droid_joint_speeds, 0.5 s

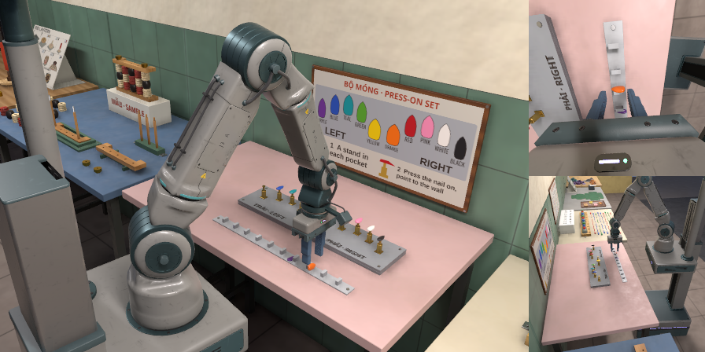R joints 23 25 21 130 -19 28 -85, 437 -32 865, 0 0 -100, -99 -13 0, 38. Torso joints 500. Base. Camera -279 -731 1581, 56 69 -45, 78 -63 1

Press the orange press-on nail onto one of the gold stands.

[-0.01, 0.02, -0.02, 0.00, -0.02, -0.02, 0.02, 0.66, 0.000, 0.000, 0.000, 0.000]
